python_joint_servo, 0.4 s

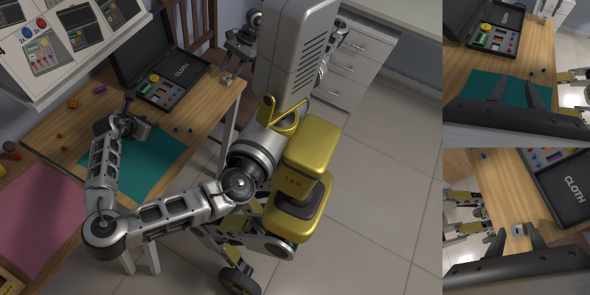R joints 118 97 -111 131 -66 74 -44, 307 -267 54, 12 51 -85, 97 -23 0, 44. L joints 103 58 -103 114 -51 49 -50, 399 88 78, -1 -73 -68, -100 1 0, 38. Torso joints 235. Base. Camera -42 586 939, 20 -52 -83, -87 -48 9
right.servo_j([2.066, 1.699, -1.938, 2.292, -1.156, 1.294, -0.762])
right.gripper.move(0.044)
left.servo_j([1.794, 1.016, -1.802, 1.995, -0.882, 0.858, -0.874])
left.gripper.move(0.038)
torso.move(0.235)
base.move(0.000, 0.000, 0.000)

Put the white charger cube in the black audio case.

right.servo_j([2.055, 1.704, -1.946, 2.296, -1.166, 1.281, -0.774])
left.servo_j([1.792, 1.014, -1.800, 1.991, -0.879, 0.862, -0.876])
